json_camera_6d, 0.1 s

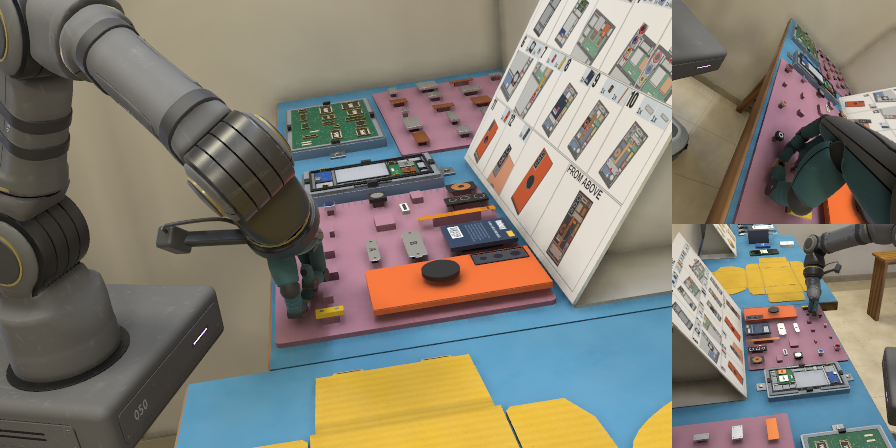R -27 81 709, 15 90 41, 26 -44 86, 1, tips 15 29 90, 16 48 92, 6 37 57. Base. Camera 352, -14 -91 -39
{"arm": {"position": [-0.027, 0.081, 0.709], "rotation": [-0.955, 0.020, 0.296, 0.258, -0.438, 0.861], "gripper": 0.001, "thumb": [0.015, 0.029, 0.090], "index": [0.016, 0.048, 0.092], "middle": [0.006, 0.037, 0.057]}, "base": [0.000, 0.000, 0.000]}

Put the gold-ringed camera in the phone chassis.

{"arm": {"position": [-0.027, 0.080, 0.708], "rotation": [-0.955, 0.020, 0.296, 0.258, -0.438, 0.861], "gripper": 0.000, "thumb": [0.015, 0.033, 0.089], "index": [0.016, 0.045, 0.090], "middle": [0.006, 0.037, 0.056]}, "base": [0.000, 0.000, 0.000]}
